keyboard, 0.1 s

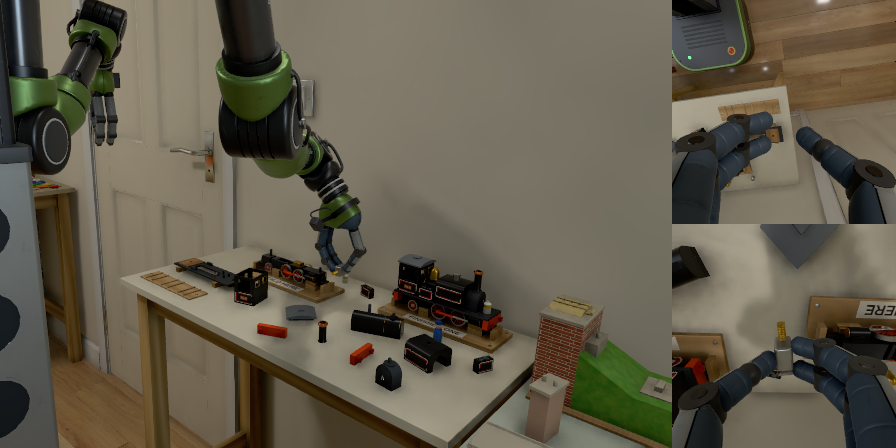R 26 364 1066, 7 99 12, -84 -1 55, 10, tips 0 -14 145, 12 14 146, -12 14 146. L -490 130 1156, 0 100 0, -58 0 81, 20, tips 0 19 146, 12 -18 147, -12 -18 147. Base. Camera 452, 1 25 97, 100 -4 0

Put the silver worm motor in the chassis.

R> a12 r2 w11 q7 x10
